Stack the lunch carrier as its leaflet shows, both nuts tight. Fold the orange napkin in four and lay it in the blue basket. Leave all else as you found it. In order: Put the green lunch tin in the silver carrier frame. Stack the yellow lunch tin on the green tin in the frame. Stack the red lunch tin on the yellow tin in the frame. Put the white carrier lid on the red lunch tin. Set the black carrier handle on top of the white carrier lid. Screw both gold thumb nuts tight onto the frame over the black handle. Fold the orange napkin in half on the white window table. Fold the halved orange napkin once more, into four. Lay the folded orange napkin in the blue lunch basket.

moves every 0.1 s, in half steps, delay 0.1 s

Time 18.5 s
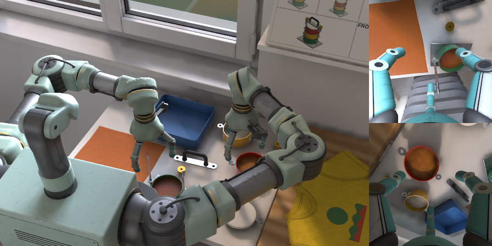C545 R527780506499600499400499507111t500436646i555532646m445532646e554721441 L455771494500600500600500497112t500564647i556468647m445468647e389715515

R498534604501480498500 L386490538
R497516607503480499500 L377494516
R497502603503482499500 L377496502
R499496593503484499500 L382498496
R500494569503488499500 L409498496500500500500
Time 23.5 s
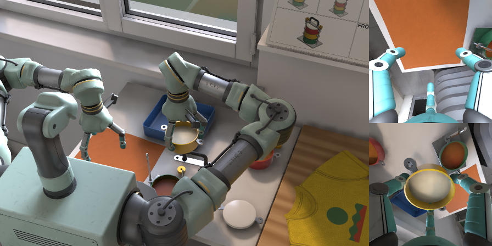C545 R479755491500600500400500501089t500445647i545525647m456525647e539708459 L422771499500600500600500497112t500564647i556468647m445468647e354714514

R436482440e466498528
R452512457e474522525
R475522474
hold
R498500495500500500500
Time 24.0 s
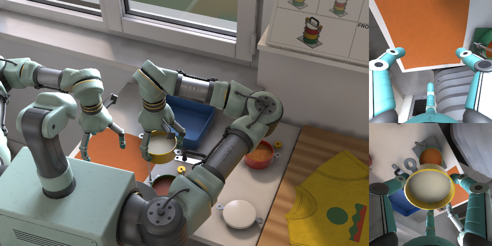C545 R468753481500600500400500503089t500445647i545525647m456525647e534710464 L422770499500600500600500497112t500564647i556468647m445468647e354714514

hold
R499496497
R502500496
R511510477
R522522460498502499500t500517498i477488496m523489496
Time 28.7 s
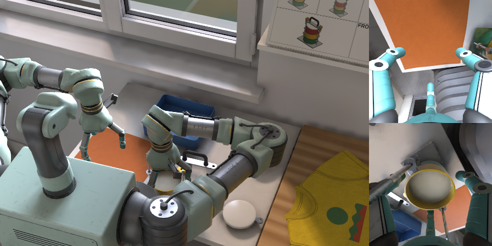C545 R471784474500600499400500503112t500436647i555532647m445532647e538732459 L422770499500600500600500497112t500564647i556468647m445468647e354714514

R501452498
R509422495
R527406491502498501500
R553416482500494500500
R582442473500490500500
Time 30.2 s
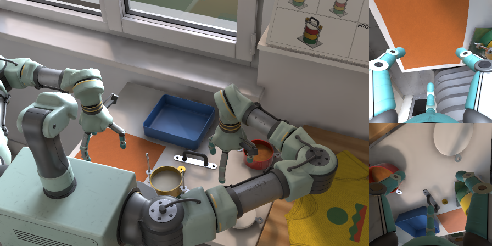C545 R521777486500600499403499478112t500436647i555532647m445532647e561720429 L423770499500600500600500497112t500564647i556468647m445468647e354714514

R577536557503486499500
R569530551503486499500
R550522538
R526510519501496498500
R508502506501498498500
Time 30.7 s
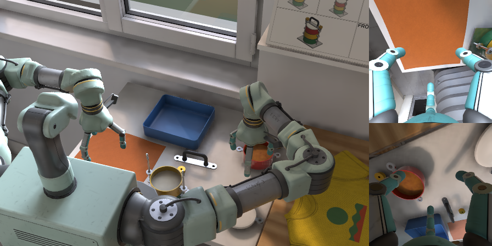C545 R536784497500600500405499470112t500436647i555532647m445532647e560722431 L423770499500600500600500497112t500564647i556468647m445468647e354714514

hold
hold
R496496498
hold
hold
R496496500
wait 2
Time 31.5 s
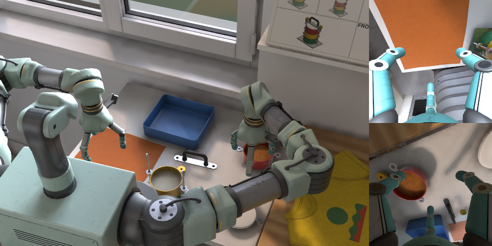C545 R536784497500600500405500469112t500436647i555532647m445532647e560722431 L423770499500600500600500497112t500564647i556468647m445468647e354714514

hold
R512492521500502500500
R523490544500504500500
R532502562
R530522561500504500500
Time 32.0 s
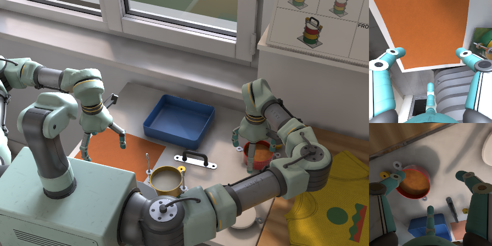C545 R538784502500600500404500470112t500436647i555532647m445532647e558722436 L423770499500600500600500497112t500564647i556468647m445468647e354714514

R523542544
R512550526
R505548509
R501540503
R500524500
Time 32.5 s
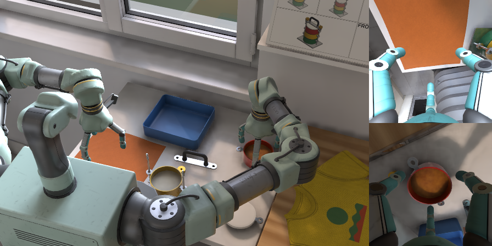C545 R542794510500600499404500472112t500436647i555532647m445532647e554728441 L423770499500600500600500497112t500564647i556468647m445468647e354714514

hold
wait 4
R499498497
hold
hold
R499496497t500507500i497498500m503498500
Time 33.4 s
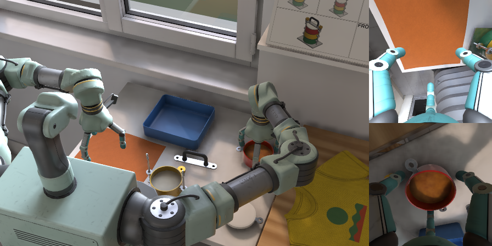C545 R542796510500600500404500472112t500436647i555532647m445532647e554729441 L423770499500600500600500497112t500564647i556468647m445468647e354714514

hold
Ri497498500m503498500
Ri497498500m503498500
Ri497498500m504498500
Ri497498500
Rt500502500i496498500m504498500
Ri496498500m504498500
Rt500503500i496498500m504498500
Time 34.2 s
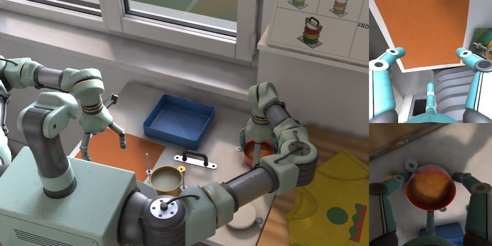C545 R543796510500600500404500472096t500444647i549528647m452528647e554728441 L423770499500600500600500497112t500564647i556468647m445468647e354714514

Rt500503500i496498500m504498500
Rt500503500i501500500m499500500
Rt500501500i497498500m503498500
Rt500507500i488493499m512493499
Rt500514499i479488497m521488497
R493480496500502500500t500517498i477487496m523487496
R482452491
R463422484502506501500
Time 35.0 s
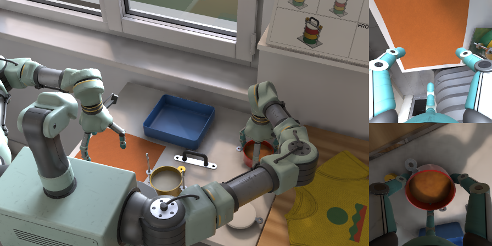C545 R542793510500600500404500473089t500447647i545526647m455526647e555727441 L423771499500600500600500497112t500564647i556468647m445468647e354714514

R439406475500508500500
R420402468500512500500
R411406463500512500500
R409408462500512500500
R409410462500512500500
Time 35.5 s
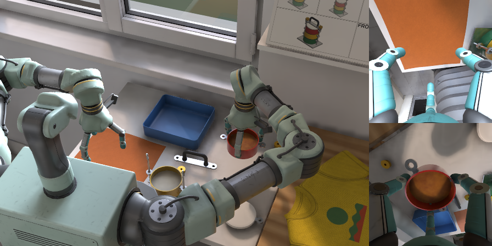C545 R525773503500600501402500481089t500447647i545526647m455526647e556717439 L423770499500600500600500497112t500564647i556468647m445468647e354714514

R407412463499512502500
R405416463499512502500
R398428459497512501500
R390444456498512499500
R385464453500512500500
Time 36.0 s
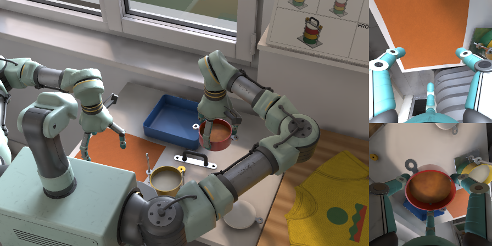C545 R503756495500600500400500490089t500447647i545526647m455526647e551709445 L423770499500600500600500497112t500564647i556468647m445468647e354714514

R381480453500512500500
R381490453499512502500
R385496453499512502500
R395496455499512502500
R407496462500510500500
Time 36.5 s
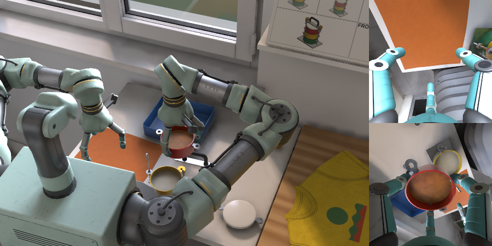C545 R476754485500600500400500500089t500447647i545526647m455526647e539710459 L422771499500600500600500497112t500564647i556468647m445468647e354714514

R432498471
R463498484500504500500
R488498492499502502500
hold
hold
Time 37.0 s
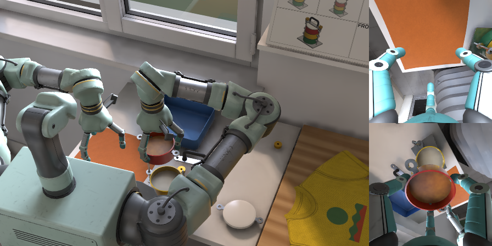C545 R467754481500600500400500503089t500447647i545526647m455526647e533711464 L422770499500600500600500497112t500564647i556468647m445468647e354714514

hold
hold
R509500482
R519508465
R524518460497500501500
R519528465
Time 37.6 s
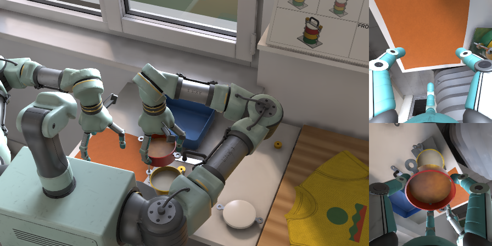C545 R469754479500600500400500503089t500447647i545526647m455526647e535712463 L422771499500600500600500497112t500564647i556468647m445468647e354714514

R511532478
R505530489
R501518498
R499506497
hold
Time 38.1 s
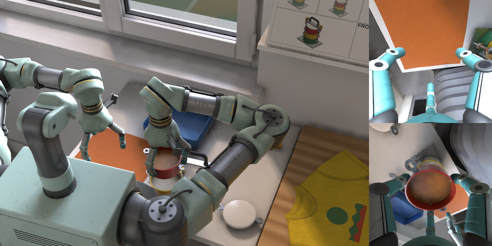C545 R472761474499600499400499503089t500447647i545526647m455526647e538718460 L422771499500600500600500497112t500564647i556468647m445468647e354714514

hold
hold
hold
R499502497
R499506497
R499508497
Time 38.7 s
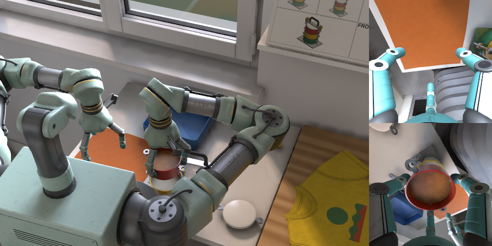C545 R471762474499600498400499503089t500447647i545526647m455526647e538719460 L422770499500600500600500497112t500564647i556468647m445468647e354714514

R501508498
R500508500
R499508497
R499504497
hold
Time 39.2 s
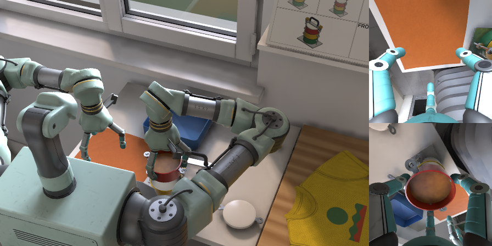C545 R471765474499600499400499503089t500447647i545526647m455526647e538720460 L422770499500600500600500497112t500564647i556468647m445468647e354714514

hold
hold
R499520497
R499540497
R499548497
R501538498
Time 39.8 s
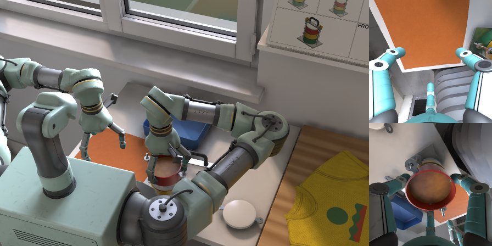C545 R471771474499600498400499503089t500447647i545526647m455526647e539725460 L422771499500600500600500497112t500564647i556468647m445468647e354714514

R500520500
R499506497
R499498497
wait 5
R501498498
hold
hold
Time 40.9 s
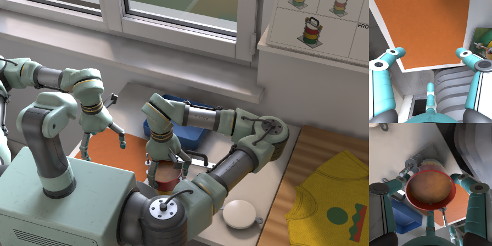C545 R472774474499600499400499503091t500445647i546527647m454526647e539727459 L422770499500600500600500497112t500564647i556468647m445468647e354714514

R499500497t500508500i489493499m511494499
Rt500500501i500500501m500500501
Rt500498500i501501500m499501500
Rt500498500i502502500m498501500
Rt500497500i503502500m497502500
Rt500493500i507504500m493504500
Rt500492500i508504500m492505500
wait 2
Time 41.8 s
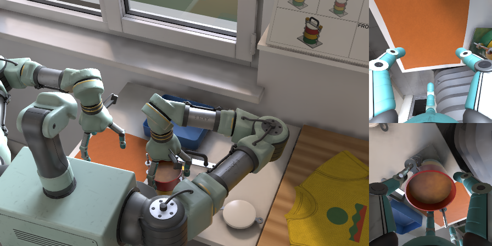C545 R472774474499600498400499503109t500437647i554531647m446531647e539727459 L422771499500600500600500497112t500564647i556468647m445468647e354714514

hold
hold
hold
R501480498
R501452498
R509422495
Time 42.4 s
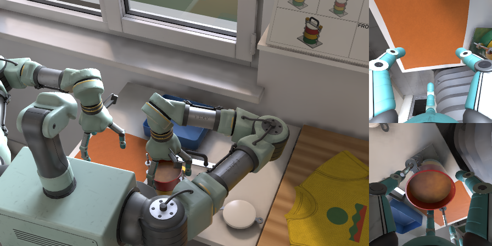C545 R472771474499600499400499503112t500436647i556532647m445532647e539725460 L422771499500600500600500497112t500564647i556468647m445468647e354714514

R520404490500498500500
R545416480500496500500
R575448470500494500500
R596490462500494500500
R604524460500494500500
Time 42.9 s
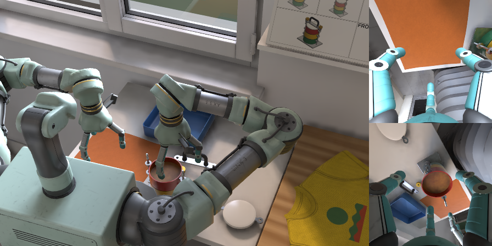C545 R481757471499600499400499501112t500436647i556532647m445532647e545714454 L422770499500600500600500497112t500564647i556468647m445468647e354714514

R600546460500492500500
R593560461501492498500
R588566465501492498500
R586570466501492498500
R586570466501492498500
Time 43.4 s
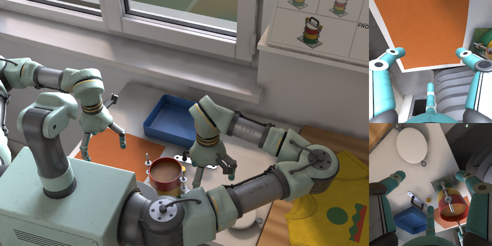C545 R506770461499600499400499494112t500436647i556532647m445532647e563721423 L423770499500600500600500497112t500564647i556468647m445468647e354714514

R584568465501492498500
R578562469501494498500
R569556472501494498500
R551540478
R528522487
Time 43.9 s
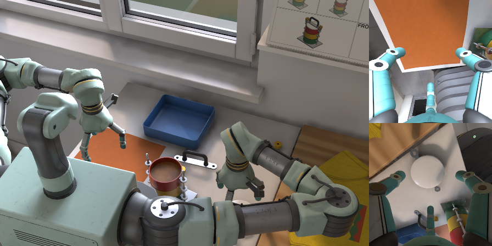C545 R523785455500600499401500489112t500436647i556532647m445532647e568726401 L423770499500600500600500497112t500564647i556468647m445468647e354714514

hold
hold
hold
hold
hold
hold
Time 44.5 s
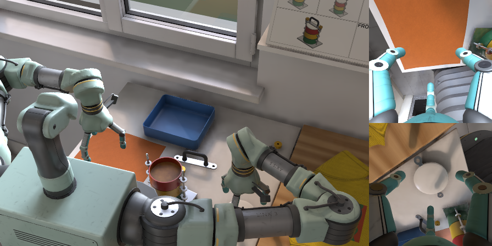C545 R524786454500600500401500489112t500436647i556532647m445532647e568726400 L423770499500600500600500497112t500564647i556468647m445468647e354714514

R496496500
R495496502
hold
hold
hold
R497524496502500501500
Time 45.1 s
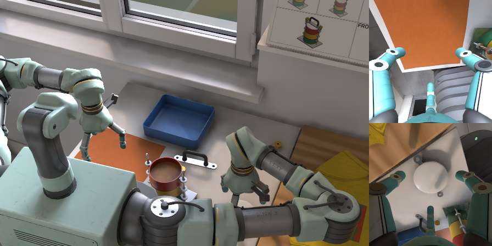C545 R524786455500600500401500489112t500436647i556532647m445532647e568726400 L423770499500600500600500497112t500564647i556468647m445468647e354714514

R495548496
R496560494
R497552496
R499532497
R498512499
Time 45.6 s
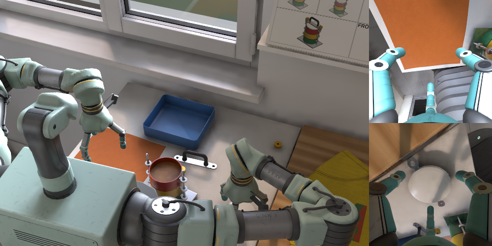C545 R524796454500600500401500489112t500436647i556532647m445532647e568730400 L423770499500600500600500497112t500564647i556468647m445468647e354714514

hold
hold
Rt500507500i497498500m503499500
Ri496498500m503498500
Rm503498500
Rt500501500i496498500m503498500
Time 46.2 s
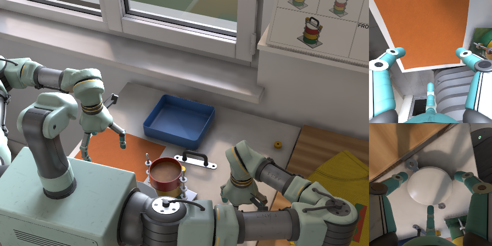C545 R524797454500600500401500489103t500443647i552530647m447530647e568731400 L423770499500600500600500497112t500564647i556468647m445468647e354714514

Ri496498500m503498500
Rt500501500i496498500m503498500
Rt500502500i496498500m504498500
Rt500503500i496498500m504498500
Rt500503500i496498500m504498500
Rt500503500i496498500m504498500
Rt500498500i501500500m504498500
Rt500501500i497498500m503498500
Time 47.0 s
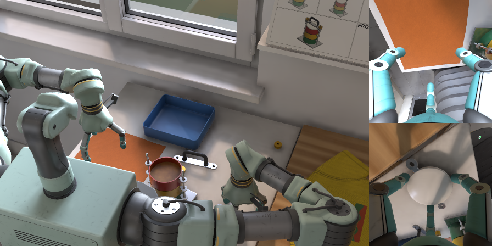C545 R524797454500600500401500489093t500444647i546527647m454527647e568731400 L423770499500600500600500497112t500564647i556468647m445468647e354714514

Rt500506499i491495499m508495499
Rt500511499i485491498m513492498
R497492501t500512499i485491498m515492498
R489466508
R478438518
R458418535500502500500
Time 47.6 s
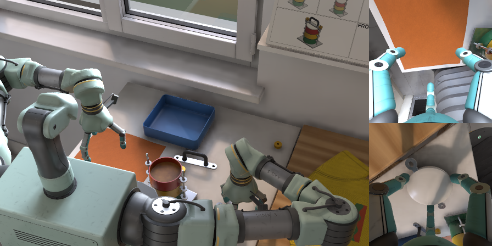C545 R522792456500600501401500489089t500445646i545526646m456526646e568729402 L423770499500600500600500497112t500564647i556468647m445468647e354714514

R441412552500506500500
R431412564500506500500e474472617
R427416567500506500500e465464621
R426418569500506500500
R427418567500508500500
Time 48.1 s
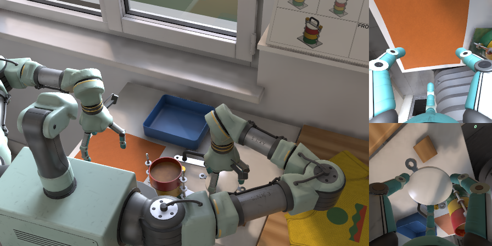C545 R508773470500600500400500493089t500445646i545526646m456526646e562723426 L423771499500600500600500497112t500564647i556468647m445468647e354714514

R425418568500508500500
R422420564500506500500
R409428554500506500500
R399440538500506500500
R391460514500506500500
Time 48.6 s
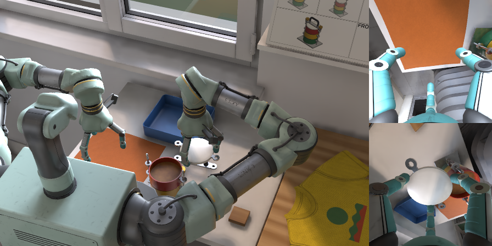C545 R489757484500600500400500499089t500445646i545526646m456526646e548713450 L423770499500600500600500497112t500564647i556468647m445468647e354714514

R390478493500506500500
R398490481500506500500
R415496479
R447498485
hold
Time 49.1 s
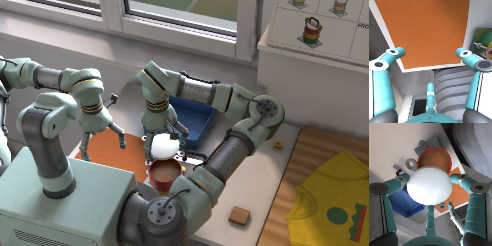C545 R468754481501600500400501502089t500445646i545526646m456526646e533712464 L422770499500600500600500497112t500564647i556468647m445468647e354714514

R495498496
Ri485492499m513491499
hold
R501498498500502500500
hold
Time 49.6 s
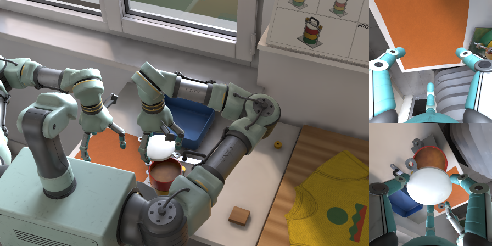C545 R467754481500600500400500503089t500445646i544526647m455525647e533712465 L422770499500600500600500497112t500564647i556468647m445468647e354714514

R506500487t500517499i478487496m523487496
R518506464502502501500t500523497i472484493m529484493
R523516453i472483493m529484493
R519530460t500523497
R511530477
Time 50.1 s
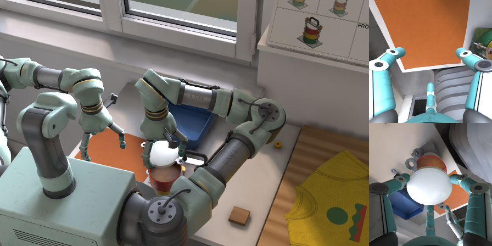C545 R471757475500600501400500504088t500446646i544526646m456525647e537716462 L422770499500600500600500497112t500564647i556468647m445468647e354714514

hold
hold
hold
hold
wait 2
R501498498
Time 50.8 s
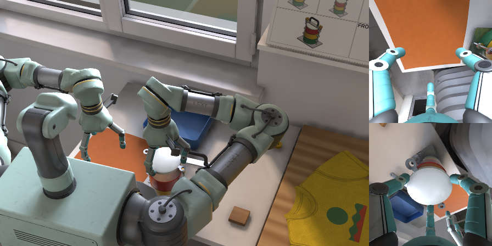C545 R471760474500600500400500504088t500446646i544526646m456525647e537718461 L422770499500600500600500497112t500564647i556468647m445468647e354714514

hold
R502500496
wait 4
R498502499
R498506499500498500500
R498510499
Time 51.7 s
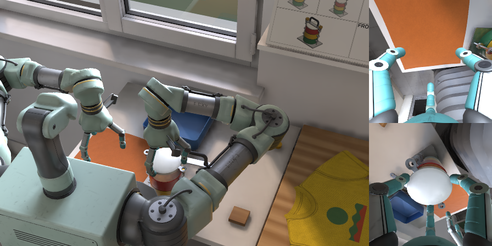C545 R471761474500600500400500504088t500446646i544526646m456525647e538718461 L422770499500600500600500497112t500564647i556468647m445468647e354714514

R499510497
R499510497
R499510497
R499510497
R499512497
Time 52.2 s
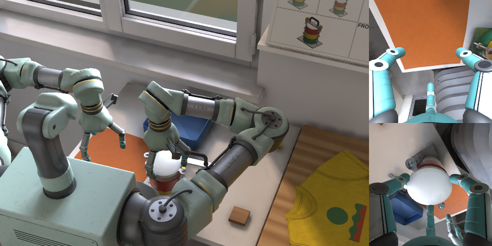C545 R471764474500600500400500503088t500446646i544526646m456525647e538720461 L422770499500600500600500497112t500564647i556468647m445468647e354714514

R499512497
R501512498
R501510498
R499510497
R499510497
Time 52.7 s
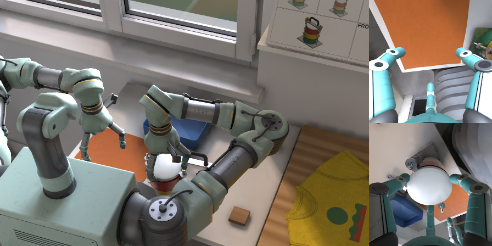C545 R471767474500600500400500503088t500446646i544526646m456525647e538723460 L422770499500600500600500497112t500564647i556468647m445468647e354714514

R499510497
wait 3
Rt500512499i486491498m515492498
Rt500500499i500500501m500500501
Rt500498500i501501500m499501500
Rt500498500i502501500m498501500
Rt500497501i503502500m497501500
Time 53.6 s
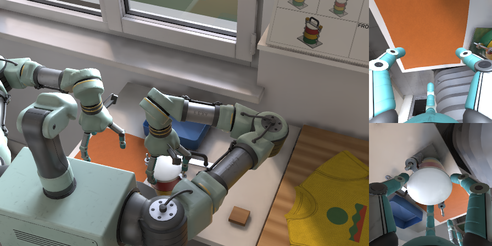C545 R471769474500600500400500503094t500443646i547527647m453527647e538724460 L422770499500600500600500497112t500564647i556468647m445468647e354714514

Rt500493500i508504500m492504500
Rt500492500i509505500m491505500
Rt500495500
hold
hold
hold
